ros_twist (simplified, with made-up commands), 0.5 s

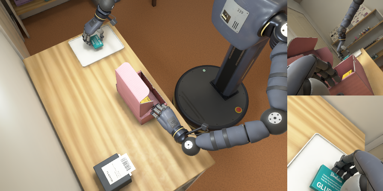R 621 -409 820, 1 1 -100, 100 -1 1, 47, tips 15 14 124, 21 76 125, 4 76 126, -13 77 122, -27 72 109. L 561 133 852, 5 -68 -73, -4 73 -69, 20, tips 15 -29 124, 21 -65 125, 4 -64 125, -12 -65 122, -27 -67 110. Base. Camera 865 504 1891, -24 -41 -88, -85 52 -1

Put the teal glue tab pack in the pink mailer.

right_twist: {linear: {x: 0.001, y: 0.000, z: 0.031}, angular: {x: 0.00, y: 0.00, z: 0.00}}
right_gripper: {position: 0.031}
right_thumb: {thumb_x: 0.000, thumb_y: 0.004, thumb_z: 0.000}
right_index: {index_x: 0.000, index_y: -0.005, index_z: -0.001}
right_middle: {middle_x: 0.000, middle_y: -0.006, middle_z: -0.001}
right_ring: {ring_x: 0.000, ring_y: -0.003, ring_z: 0.000}
right_little: {little_x: 0.000, little_y: 0.000, little_z: 0.000}
left_twist: {linear: {x: 0.000, y: 0.000, z: 0.000}, angular: {x: 0.00, y: 0.00, z: 0.00}}
left_gripper: {position: 0.006}
left_thumb: {thumb_x: 0.000, thumb_y: 0.000, thumb_z: 0.000}
left_index: {index_x: 0.000, index_y: 0.000, index_z: 0.000}
left_middle: {middle_x: 0.000, middle_y: 0.000, middle_z: 0.000}
left_ring: {ring_x: 0.000, ring_y: 0.000, ring_z: 0.000}
left_little: {little_x: 0.000, little_y: 0.000, little_z: 0.000}
cmd_vel: {linear: {x: 0.000, y: 0.000}, angular: {z: 0.000}}
